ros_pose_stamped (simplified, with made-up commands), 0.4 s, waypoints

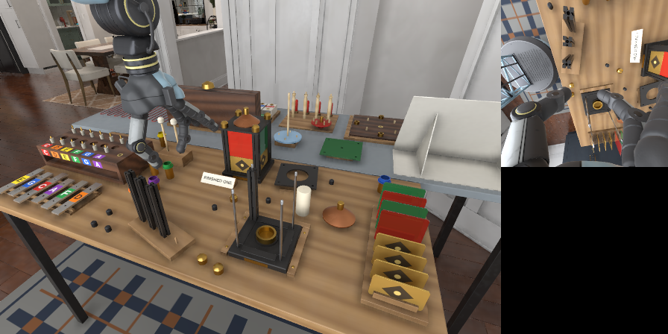R 559 -32 261, 6 -2 -100, 94 -34 7, 47, tips 0 -36 176, 30 124 157, 0 34 178, -30 124 158. Base. Camera 99 -362 541, 81 25 -53, 27 -96 -4
pose: {position: {x: 0.5590, y: -0.0320, z: 0.2612}, orientation: {x: 0.818, y: 0.574, z: 0.019, w: 0.027}}
gripper: {position: 0.0467}
thumb: {thumb_x: 0.0000, thumb_y: -0.0360, thumb_z: 0.1756}
index: {index_x: 0.0303, index_y: 0.1243, index_z: 0.1571}
middle: {middle_x: 0.0000, middle_y: 0.0339, middle_z: 0.1780}
ring: {ring_x: -0.0303, ring_y: 0.1240, ring_z: 0.1576}
base: {forward: 0.0000, left: 0.0000, turn_left: 0.000}

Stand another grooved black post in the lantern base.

pose: {position: {x: 0.5345, y: 0.0176, z: 0.2241}, orientation: {x: 0.833, y: 0.552, z: 0.017, w: 0.023}}
gripper: {position: 0.0473}
thumb: {thumb_x: 0.0000, thumb_y: -0.0369, thumb_z: 0.1753}
index: {index_x: 0.0303, index_y: 0.1250, index_z: 0.1572}
middle: {middle_x: 0.0000, middle_y: 0.0342, middle_z: 0.1776}
ring: {ring_x: -0.0303, ring_y: 0.1244, ring_z: 0.1577}
base: {forward: -0.0002, left: 0.0000, turn_left: 0.000}
